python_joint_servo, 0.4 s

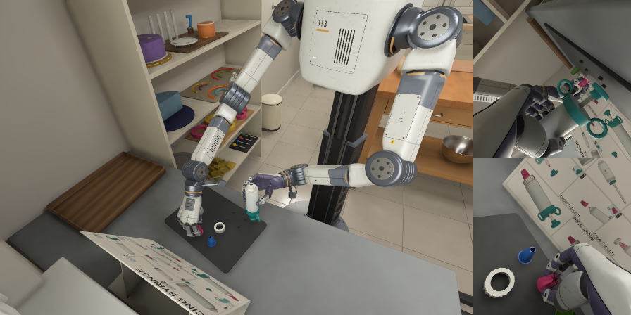R joints 43 11 -55 36 62 -30 -28, 656 -110 37, 1 0 -100, 81 58 1, 15, tips 14 30 124, 24 61 126, 6 60 125, -10 40 64, -21 39 57. L joints 31 14 -106 76 -71 -71 31, 470 -15 128, 96 27 4, -27 96 5, 36, tips 14 -20 124, 21 -71 125, 4 -71 125, -13 -72 121, -28 -68 109. Torso joints 897. Camera 840 399 787, -47 -61 -64, -76 65 -6
right.servo_j([0.749, 0.186, -0.959, 0.628, 1.088, -0.526, -0.484])
right.gripper.move(0.015)
right.move_thumb(0.014, 0.030, 0.124)
right.move_index(0.024, 0.061, 0.126)
right.move_middle(0.006, 0.060, 0.125)
right.move_ring(-0.010, 0.040, 0.064)
right.move_little(-0.021, 0.039, 0.057)
left.servo_j([0.541, 0.252, -1.845, 1.322, -1.243, -1.246, 0.547])
left.gripper.move(0.036)
left.move_thumb(0.014, -0.020, 0.124)
left.move_index(0.021, -0.071, 0.125)
left.move_middle(0.004, -0.071, 0.125)
left.move_ring(-0.013, -0.072, 0.121)
left.move_little(-0.028, -0.068, 0.109)
torso.move(0.897)

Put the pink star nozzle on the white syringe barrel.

right.servo_j([0.722, 0.387, -1.010, 1.158, 0.817, -0.744, -0.014])
right.gripper.move(0.000)
right.move_thumb(0.016, 0.039, 0.123)
right.move_index(0.023, 0.055, 0.124)
right.move_middle(0.006, 0.056, 0.123)
right.move_ring(-0.009, 0.040, 0.059)
right.move_little(-0.021, 0.040, 0.054)
left.servo_j([0.541, 0.253, -1.845, 1.322, -1.244, -1.246, 0.548])
left.gripper.move(0.021)
left.move_thumb(0.014, -0.052, 0.114)
left.move_index(0.021, -0.054, 0.120)
left.move_middle(0.005, -0.063, 0.122)
left.move_ring(-0.012, -0.066, 0.120)
left.move_little(-0.029, -0.067, 0.109)
